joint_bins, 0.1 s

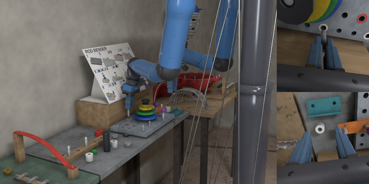R joints 10 -3 106 0 -104 -16, 413 -272 137, 0 0 -100, -11 99 0, 46. L joints -28 11 82 -6 -83 34, 499 19 98, 20 2 -98, -10 99 0, 10. Torso joints 823. Base. Camera -472 1233 546, 58 -78 -23, -80 -59 -2

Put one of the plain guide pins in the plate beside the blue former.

128 128 128 128 128 128 125 128 128 124 128 132 129 1 128 128 128 128
